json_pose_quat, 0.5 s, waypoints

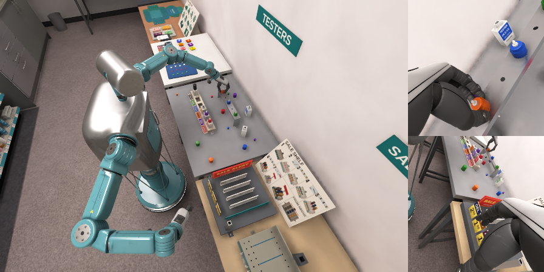R 280 -484 188, 0 0 -100, 51 86 0, 96, tips 15 -12 123, 21 106 124, 4 106 125. L 605 439 96, 0 0 -100, -99 11 0, 19, tips 15 -30 124, 24 -64 126, 6 -65 125. Base. Camera 380 -660 1114, 3 56 -83, 100 -9 -2
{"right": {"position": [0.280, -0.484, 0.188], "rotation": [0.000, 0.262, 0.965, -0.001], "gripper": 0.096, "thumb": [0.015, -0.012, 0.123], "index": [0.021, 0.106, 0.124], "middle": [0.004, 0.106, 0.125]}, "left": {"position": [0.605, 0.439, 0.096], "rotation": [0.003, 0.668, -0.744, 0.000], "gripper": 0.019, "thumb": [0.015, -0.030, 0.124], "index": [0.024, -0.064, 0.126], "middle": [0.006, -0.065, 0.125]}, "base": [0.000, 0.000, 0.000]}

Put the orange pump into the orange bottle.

{"right": {"rotation": [0.000, 0.262, 0.965, 0.000]}, "left": {"position": [0.602, 0.437, 0.180], "rotation": [0.002, 0.714, -0.700, 0.000], "gripper": 0.004, "thumb": [0.016, -0.044, 0.121], "index": [0.022, -0.056, 0.124], "middle": [0.006, -0.060, 0.123]}}
